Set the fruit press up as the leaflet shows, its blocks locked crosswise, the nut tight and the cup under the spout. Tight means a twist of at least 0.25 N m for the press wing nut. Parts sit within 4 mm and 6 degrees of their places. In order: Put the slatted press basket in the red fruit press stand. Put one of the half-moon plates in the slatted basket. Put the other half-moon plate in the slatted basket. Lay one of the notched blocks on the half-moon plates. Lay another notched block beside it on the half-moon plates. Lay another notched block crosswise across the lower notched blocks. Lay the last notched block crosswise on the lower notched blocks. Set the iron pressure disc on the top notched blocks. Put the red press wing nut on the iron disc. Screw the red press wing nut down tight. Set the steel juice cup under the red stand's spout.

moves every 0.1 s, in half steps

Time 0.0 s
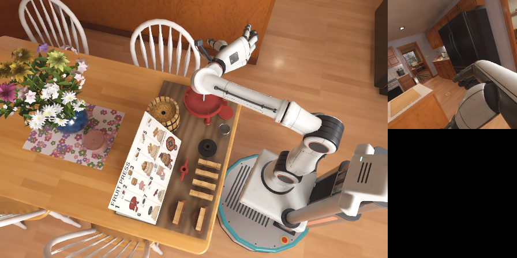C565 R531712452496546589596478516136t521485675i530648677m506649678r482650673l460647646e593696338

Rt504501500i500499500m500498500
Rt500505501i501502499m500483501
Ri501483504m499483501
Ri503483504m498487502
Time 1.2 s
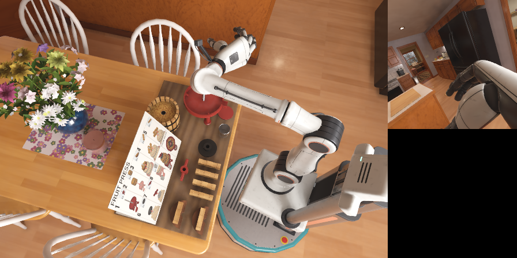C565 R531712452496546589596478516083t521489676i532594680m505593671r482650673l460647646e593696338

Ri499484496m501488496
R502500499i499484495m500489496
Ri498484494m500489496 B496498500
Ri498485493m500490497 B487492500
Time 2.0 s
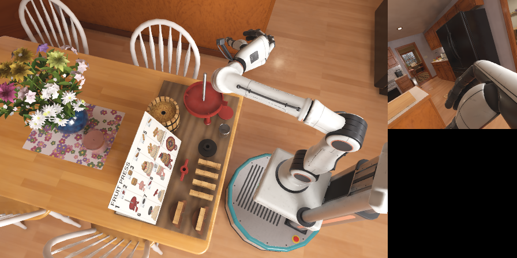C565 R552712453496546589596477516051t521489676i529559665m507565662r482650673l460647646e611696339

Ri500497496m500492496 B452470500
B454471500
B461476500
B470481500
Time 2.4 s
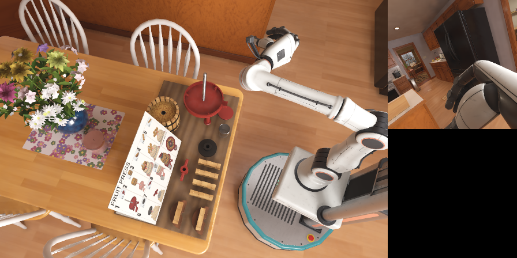C565 R574712454496546589596478516046t521489676i529556661m507559659r482650673l460647646e634696340

B483489500
hold
hold
hold
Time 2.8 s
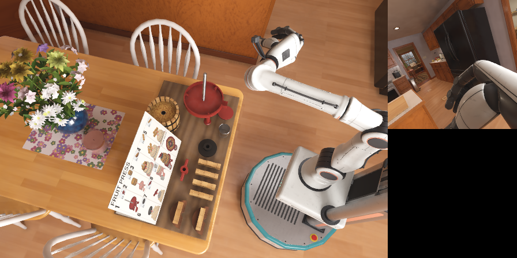C565 R577712454496546589596478516046t521489676i529556661m507559659r482650673l460647646e640696340

hold
hold
hold
hold
R502508499e500508500
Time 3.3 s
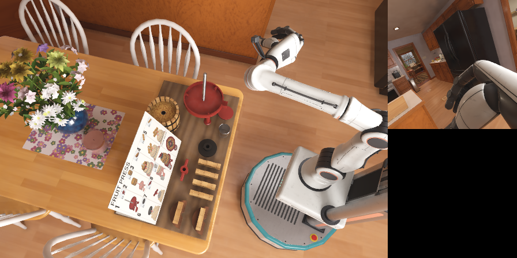C565 R577712454496546589596477516046t521489676i529556661m507559659r482650673l460647646e639696340

R502522499e500524500
R500536500e500538500
R500542500e500542500
R503536501e500540500
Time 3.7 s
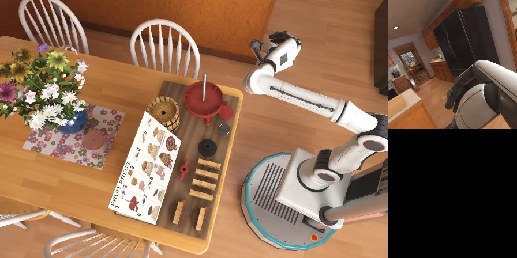C565 R577719454496546589596477516046t521489676i529556661m507559659r482650673l460647646e639703340

R503524501e500528500
hold
hold
hold
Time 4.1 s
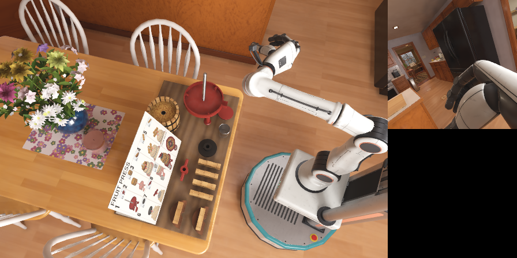C565 R577722454496546589596477516046t521489676i529556661m507559659r482650673l460647646e639707340

hold
hold
R500486491499496498500
R495470482499492494500
R481456470499484489500
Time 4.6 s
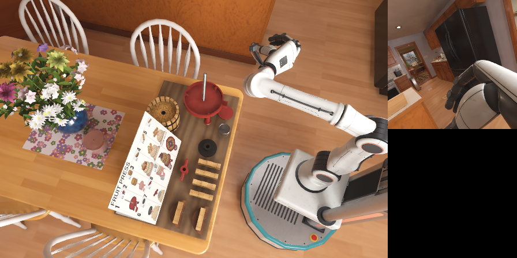C565 R577720453495547588595476518046t521489676i529556661m507559659r482650673l460647646e641706339

R462454460498478485500
R444460453498474480500
R430472452497470479500
R420482455497470479500
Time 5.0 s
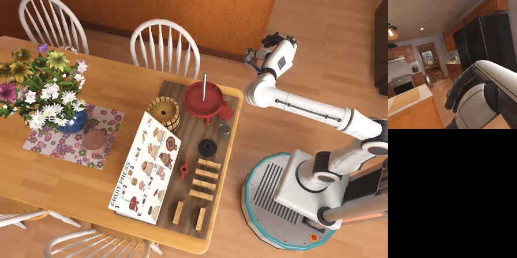C565 R564711443485550585585463536046t521489676i529556661m507559659r482650673l460647646e644706338

R414490456498468480500
R409500459498468480500
R409504459497468479500
R407512460497468479500
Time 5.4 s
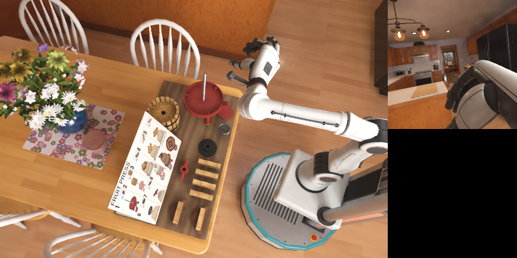C565 R544710433476555580568451555046t521489676i529556661m507559659r482650673l460647646e641706339

R408516462498468480500
R410522466498468480500
R409528468497468479500
R410532470497468479500
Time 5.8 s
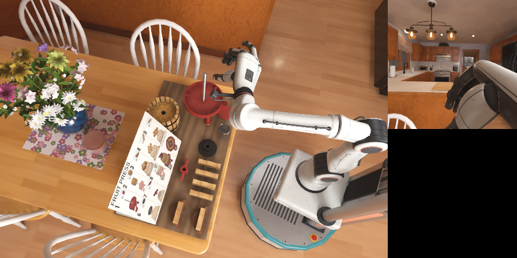C565 R523715425468561572545442568046t521489676i529556661m507559659r482650673l460647646e635707340

R410536470498466480500
R413540471496466481500
R415544474496468480500
R417548478497468479500
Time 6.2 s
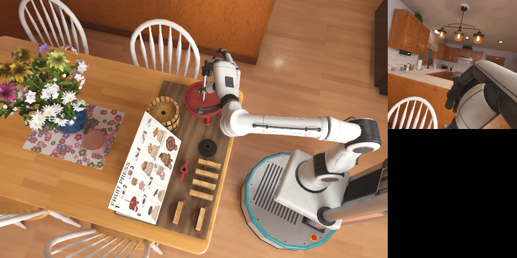C565 R504724418463569563518439577046t521489676i529556661m507559659r482650673l460647646e628707340

R417554478498468480500
R422558479496468481500
R424562483496468481500
R426566486496468481500
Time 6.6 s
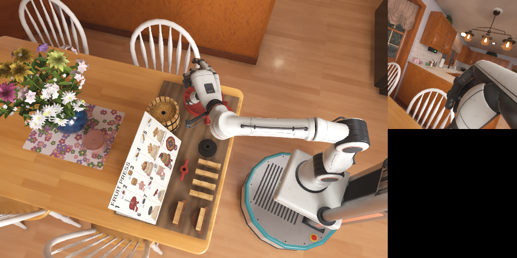C565 R488736413462575554493439579046t521489676i529556661m507559659r482650673l460647646e621709341

R430572486496468480500
R436576488496468481500
R438582491496468481500
R444590494496470481500
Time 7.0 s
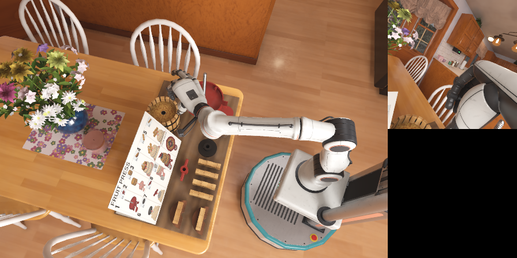C565 R472752409464582544466445576046t521489676i529556661m507559659r482650673l460647646e612712343

R452594497496470481500
R466590501497474483500
R478582501498478488500
R489564501499486494500
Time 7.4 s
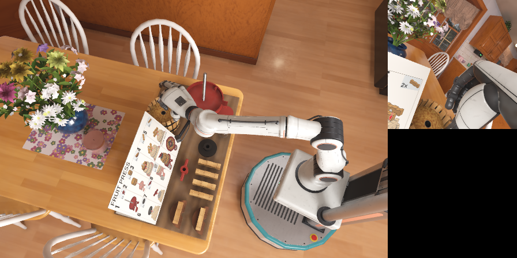C565 R462774408469589535441454566046t521489676i529556661m507559659r482650673l460647646e605715346

R499546503499494498500
R503524501498498501500
hold
hold
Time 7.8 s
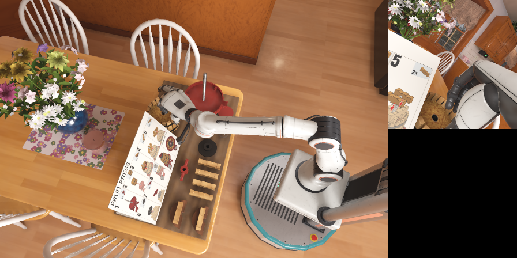C565 R462781408469589533439454565046t521489676i529556661m507559659r482650673l460647646e604715347

hold
hold
hold
R504496503
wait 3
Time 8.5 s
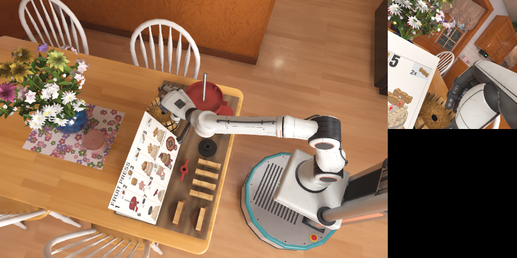C565 R462781408469589533439455565046t521489676i529556661m507559659r482650673l460647646e604715347

R504514500
R506532499
R506550499500498500500
R508558498
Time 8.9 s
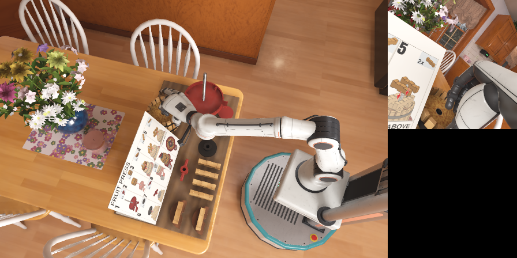C565 R463789408469589533439455565046t521489676i529556661m507559659r482650673l460647646e604715347

R506564499
R503560501
R503550501
R503534501
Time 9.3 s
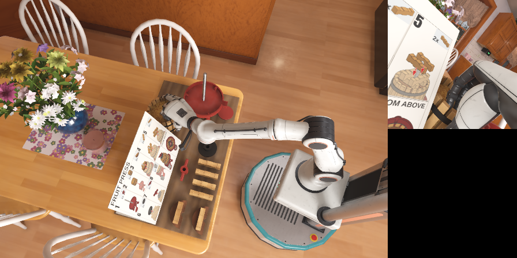C565 R463801407469589533439455565046t521489676i529556661m507559659r482650673l460647646e600717348

R503514501
hold
hold
R502498499
Rt500511500i499498497
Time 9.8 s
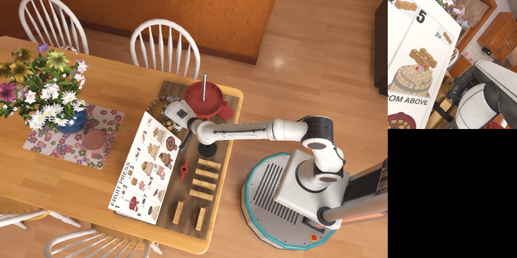C565 R463803407469589533439455565046t521490676i529556661m507559659r482650673l460647646e599718348

Rt498520502
Rt497535503
Rt499532501i500499500
Rt501533499
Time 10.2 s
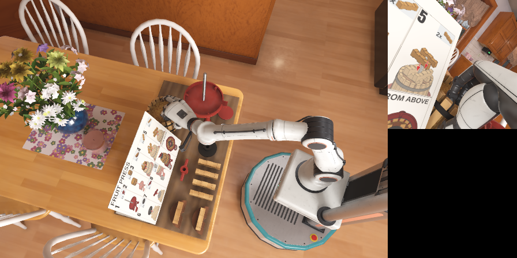C565 R463803407469589533438455565022t519514679i529556660m507559659r482650673l460647646e599718348

Rt500535497i499497499
Rt498535496i499494496
Rt497536495i498490493
Rt496537494i498489491m500497498
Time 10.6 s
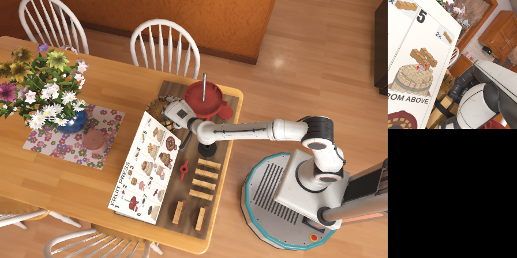C565 R463803407470590532439456565019t519519679i529558662m507561660r482650673l460647646e599718348

Rm500495497
Rt496535494i498490492m501494496
hold
hold
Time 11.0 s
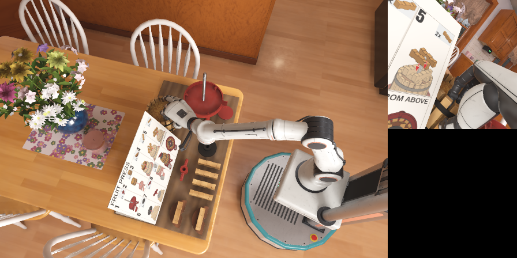C565 R463803407470590531439456566018t518520679i529559662m507560660r482650673l460647646e599718348

R501494502507500505500
R503494501512500509500
R505496497517498514500t503533495m500498498
R506496494521498518500m500496496
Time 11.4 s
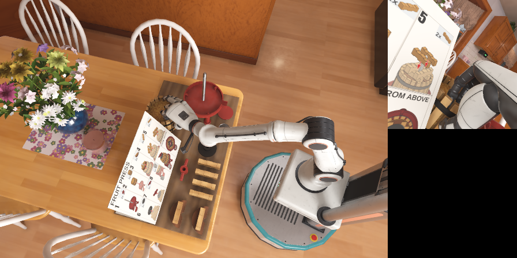C565 R464803407465586537441449563021t519520679i529561663m507563662r482650673l460647646e600717347

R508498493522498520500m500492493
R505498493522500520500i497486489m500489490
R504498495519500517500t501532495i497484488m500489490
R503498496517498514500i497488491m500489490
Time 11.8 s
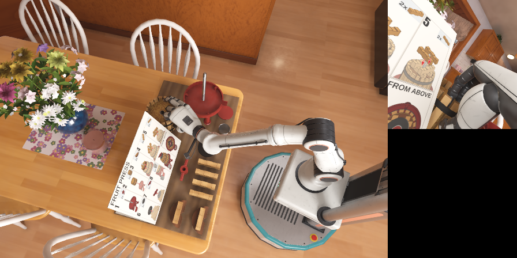C565 R465802406457578546447437557024t518519679i530563665m507566664r482650673l460647646e600717346

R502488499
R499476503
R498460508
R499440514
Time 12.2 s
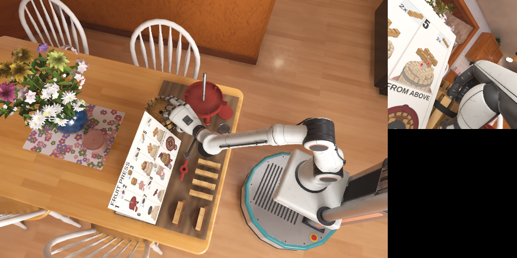C565 R464799407456576547447436555024t515519678i531563665m507566664r482650673l460647646e600717346

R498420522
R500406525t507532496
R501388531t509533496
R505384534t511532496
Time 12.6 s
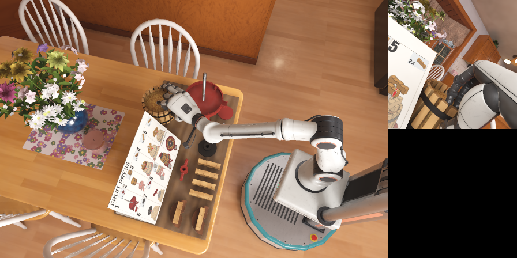C565 R463780413455576547447435555025t517518678i531563665m507566665r482650673l460647646e606714347

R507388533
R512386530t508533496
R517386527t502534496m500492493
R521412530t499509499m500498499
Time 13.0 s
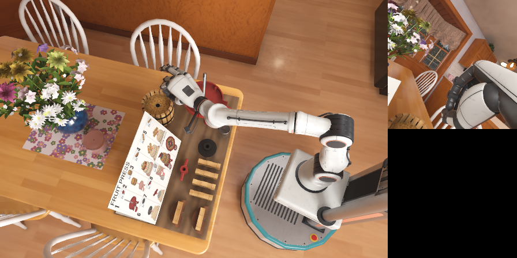C565 R465756420454574548448433554000t524543676i528554658m507555654r482650673l460647646e613711347

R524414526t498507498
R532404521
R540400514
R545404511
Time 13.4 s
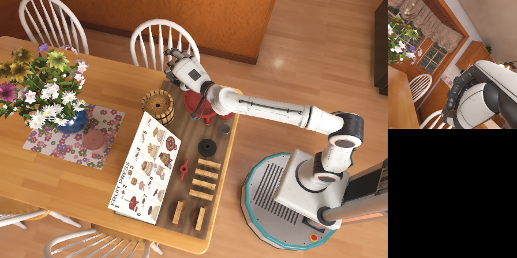C565 R472736424454574549449433553000t523543676i528554658m507554654r482650673l460647646e620709346

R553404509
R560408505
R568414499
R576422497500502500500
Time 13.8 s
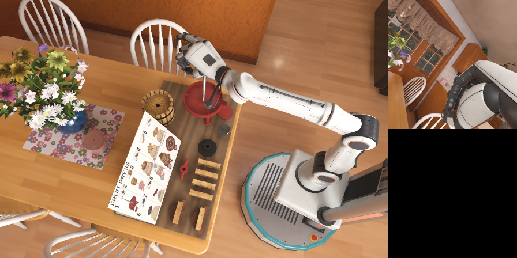C565 R485716425453574549449432553000t523543676i528554658m507554654r482650673l460647646e630707343

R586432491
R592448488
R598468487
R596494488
